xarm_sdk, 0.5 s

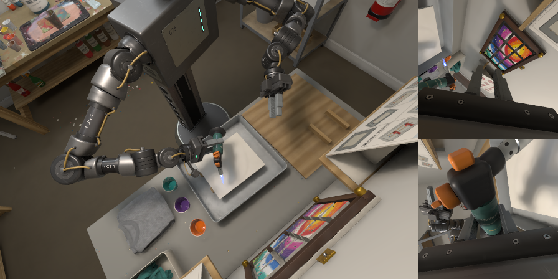R 437 -239 210, 44 80 -42, -9 -42 -90, 38. L 559 -57 315, 57 -78 -26, 51 9 85, 22. Base. Camera 645 -405 915, -33 21 -92, 78 62 -14
right.set_servo_cartesian([437.0, -238.8, 210.2, -114.7, -6.6, -26.1])
right.set_gripper_position(292)
left.set_servo_cartesian([559.0, -56.8, 314.8, 106.7, 26.9, 43.9])
left.set_gripper_position(170)
base.move(0.0, 0.0, 0.0)

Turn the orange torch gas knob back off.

right.set_servo_cartesian([508.1, -198.4, 189.2, -130.7, -32.6, -24.0])
right.set_gripper_position(4)
left.set_servo_cartesian([554.0, -61.1, 308.7, 106.7, 27.0, 43.8])
